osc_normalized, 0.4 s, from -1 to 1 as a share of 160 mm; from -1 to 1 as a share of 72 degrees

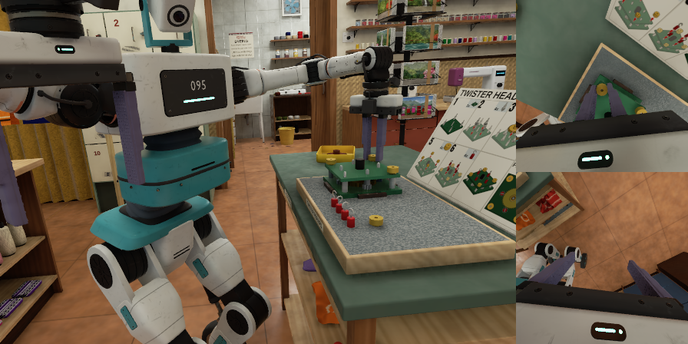R 330 -386 218, 0 0 -100, 0 -100 0, 128. L 446 356 101, 0 0 -100, 98 -17 0, 25. Base. Camera 707 -564 333, -56 78 -28, 82 57 -6

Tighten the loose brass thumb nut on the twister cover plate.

[0.000, 0.000, 0.000, 0.000, 0.000, 0.000, -1.00, 0.000, 0.000, 0.000, 0.000, 0.000, -0.342, 1.00, 0.000, 0.000, 0.000]
